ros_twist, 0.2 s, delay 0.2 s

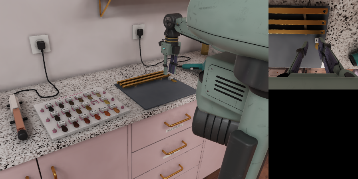R 741 -333 63, -1 1 -100, -5 -100 -1, 32. Base. Camera 0 416 476, 73 -52 -45, -58 -82 1

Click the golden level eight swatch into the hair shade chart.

twist: {linear: {x: 0.003, y: -0.009, z: -0.017}, angular: {x: 0.00, y: 0.00, z: 0.00}}
gripper: {position: 0.032}
cmd_vel: {linear: {x: 0.000, y: 0.000}, angular: {z: 0.00}}
